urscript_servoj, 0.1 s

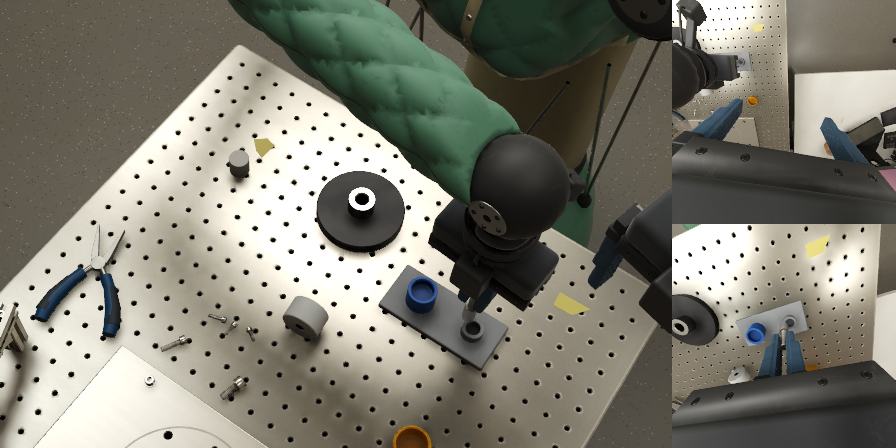R joints 115 -10 -95 93 -66 80 -92, 513 387 967, 0 0 -100, -19 98 0, 8. L joints 9 117 15 110 124 -102 25, 525 553 1194, 0 0 -100, 0 100 0, 110. Torso joints 480. Camera 953 624 1929, -35 -35 -87, -77 64 5
servoj([2.0035, -0.1692, -1.6528, 1.6144, -1.1552, 1.4030, -1.5978]) # right
rq_move(237) # right
servoj([0.1612, 2.0381, 0.2647, 1.9195, 2.1609, -1.7802, 0.4380]) # left
rq_move(0) # left
set_torso([0.480])

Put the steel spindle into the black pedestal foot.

servoj([2.0177, -0.0815, -1.6401, 1.7094, -1.1471, 1.4108, -1.6315]) # right
rq_move(255) # right
servoj([0.1591, 2.0408, 0.2667, 1.9183, 2.1627, -1.7799, 0.4378]) # left
set_torso([0.479])
